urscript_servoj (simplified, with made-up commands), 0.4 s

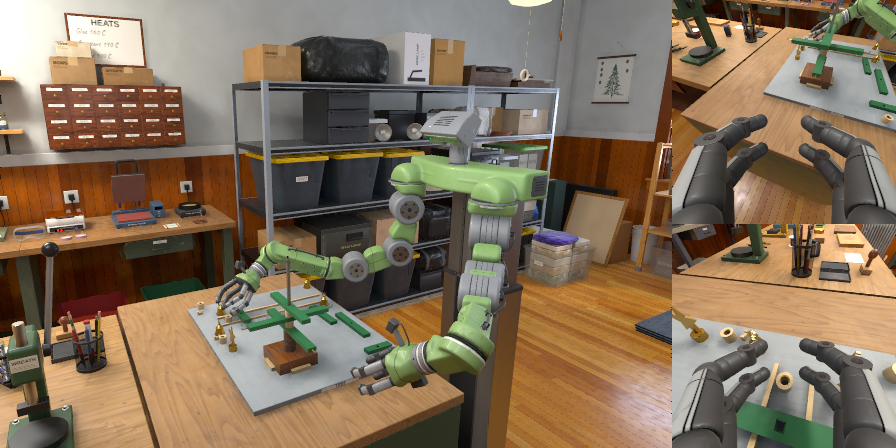R joints 25 9 49 50 60 -76 67, 725 -347 81, 80 24 -55, 28 -96 0, 34, tips 19 -25 146, 18 25 147, -18 26 147, -18 -25 147. L joints 39 53 33 15 117 -145 58, 631 388 198, 30 -78 -55, -93 -36 1, 36, tips 18 26 146, 18 -27 147, -18 -27 147, -18 26 147. Torso joints 661. Base. Camera 1112 1104 749, -48 -84 -25, -87 49 0
right: servoj([0.4444, 0.1517, 0.8529, 0.8757, 1.0416, -1.3284, 1.1627])
right: rq_move(185)
right: set_thumb([0.019, -0.025, 0.146])
right: set_index([0.018, 0.025, 0.147])
right: set_middle([-0.018, 0.026, 0.147])
right: set_ring([-0.018, -0.025, 0.147])
left: servoj([0.6844, 0.9327, 0.5812, 0.2539, 2.0374, -2.5364, 1.0120])
left: rq_move(181)
left: set_thumb([0.018, 0.026, 0.146])
left: set_index([0.018, -0.027, 0.147])
left: set_middle([-0.018, -0.027, 0.147])
left: set_ring([-0.018, 0.026, 0.147])
set_torso([0.661])
set_base([0.000, 0.000, 0.0000])

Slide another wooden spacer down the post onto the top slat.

right: servoj([0.4425, 0.1416, 0.8100, 0.8699, 1.0302, -1.2630, 1.1075])
right: rq_move(186)
left: set_index([0.018, -0.026, 0.147])
left: set_middle([-0.018, -0.026, 0.147])
set_base([0.000, 0.000, 0.0005])
